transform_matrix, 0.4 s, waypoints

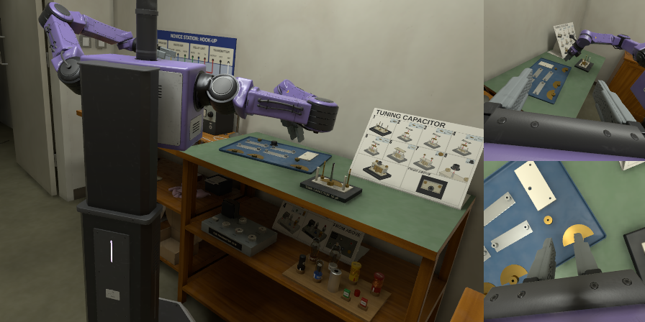R 459 -465 131, 34 -30 -89, -63 -77 2, 31. L 531 132 394, -3 -98 -19, -100 3 0, 94. Base. Camera -1029 -520 511, 93 17 -32, 21 -97 9
right matrix: 0.694 -0.632 0.344 0.459 -0.558 -0.775 -0.298 -0.465 0.454 0.015 -0.891 0.131; gripper: 0.031
left matrix: -0.009 -0.999 -0.032 0.531 -0.187 0.033 -0.982 0.132 0.982 -0.003 -0.187 0.394; gripper: 0.094
base: 0.000 0.000 0.000

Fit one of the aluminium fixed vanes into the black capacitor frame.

right matrix: 0.805 -0.387 0.449 0.600 -0.338 -0.922 -0.189 -0.389 0.488 0.001 -0.873 0.109; gripper: 0.027
left matrix: -0.009 -0.999 -0.033 0.531 -0.186 0.034 -0.982 0.133 0.983 -0.003 -0.186 0.394
